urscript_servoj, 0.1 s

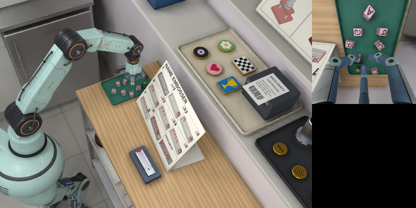R joints 18 33 85 3 53 -51, 517 -175 63, 0 0 -100, 86 51 0, 27, tips 0 -22 147, 18 10 146, -18 11 146. Torso joints 254. Base. Camera -484 -876 1544, 51 29 -81, 54 -84 5
servoj([0.3197, 0.5768, 1.4915, 0.0604, 0.9257, -0.8857])
rq_move(207)
set_thumb([0.000, -0.022, 0.147])
set_index([0.018, 0.010, 0.146])
set_middle([-0.018, 0.011, 0.146])
set_torso([0.254])
set_base([0.000, 0.000, 0.0000])

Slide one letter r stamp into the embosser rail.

servoj([0.3393, 0.5978, 1.4594, 0.0633, 0.9381, -0.5400])
rq_move(197)
set_thumb([0.000, -0.025, 0.147])
set_index([0.022, 0.012, 0.146])
set_middle([-0.021, 0.012, 0.146])
